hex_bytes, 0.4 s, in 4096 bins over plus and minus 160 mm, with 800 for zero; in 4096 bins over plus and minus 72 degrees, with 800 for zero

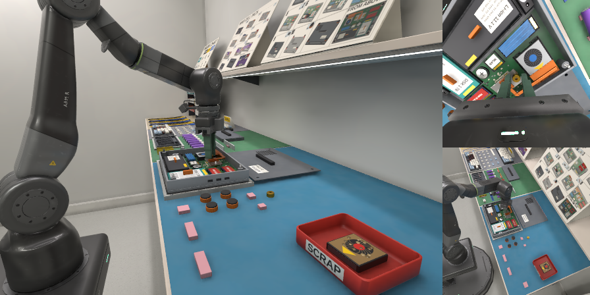R -41 208 751, 0 100 0, 31 0 95, 22. Base. Camera 256, -1 24 97, 100 3 0

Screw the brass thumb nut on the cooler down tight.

8058067F980B80024BCBE800800800
